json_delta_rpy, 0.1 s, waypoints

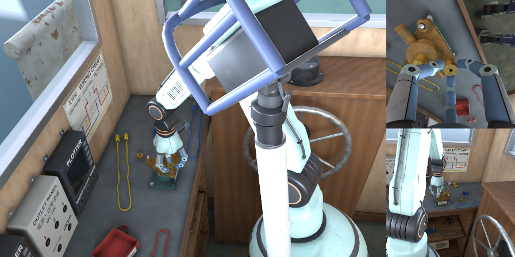R 381 12 107, 0 0 -100, -81 59 0, 27, tips 0 -22 146, 19 10 146, -18 11 147. Base. Camera -201 651 1010, 45 -60 -66, -83 -56 -5

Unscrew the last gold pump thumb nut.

{"arm": {"position": {"x": -0.2, "y": 0.1, "z": -0.8}, "rotation": {"roll": 0.0, "pitch": 0.5, "yaw": -51.8}, "grip": 0.24, "thumb": {"thumb_x": 0.0, "thumb_y": -3.3, "thumb_z": 0.7}, "index": {"index_x": 2.6, "index_y": 2.0, "index_z": 0.2}, "middle": {"middle_x": -3.6, "middle_y": 1.1, "middle_z": 0.0}}, "base": {"forward": -0.2, "left": 0.0, "turn_left": 0.0}}
